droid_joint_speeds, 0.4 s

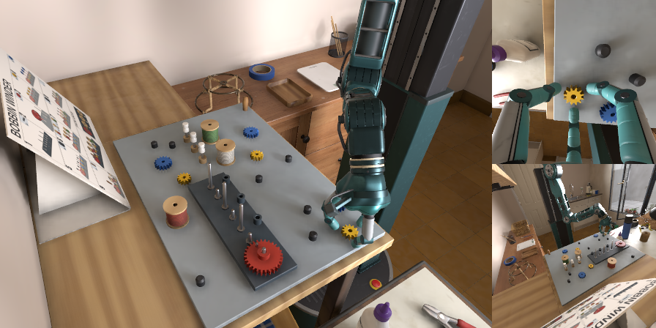R joints -44 2 109 15 -74 159, 326 277 948, 0 0 -100, -40 -92 0, 48, tips 0 -32 153, 28 16 152, -28 16 153. Torso joints 820. Base. Camera 761 565 1537, -39 -64 -66, -86 51 1

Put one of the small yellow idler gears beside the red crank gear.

[0.00, 0.00, 0.00, 0.00, 0.00, 0.00, 0.79, 0.000, 0.023, 0.000, -0.015, -0.009, 0.000, 0.019, -0.011, 0.000, 0.000, 0.000, 0.000, 0.000]
